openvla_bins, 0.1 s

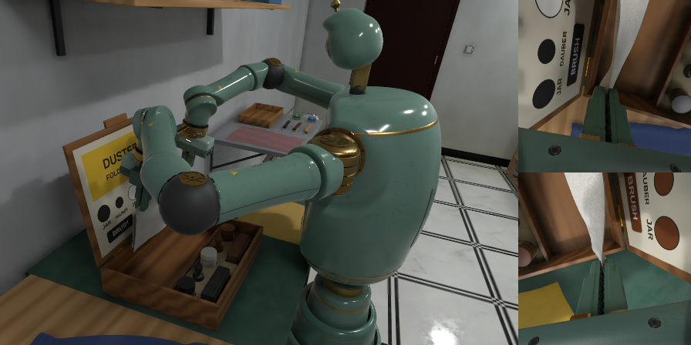R -210 -4 1044, -28 84 46, -91 -38 15, 2. L -276 75 864, -29 83 48, 91 40 -15, 2. Base. Camera 688, 10 -90 -43

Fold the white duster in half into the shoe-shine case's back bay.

127 129 125 128 128 128 0 127 129 125 128 128 128 0 128 128 128
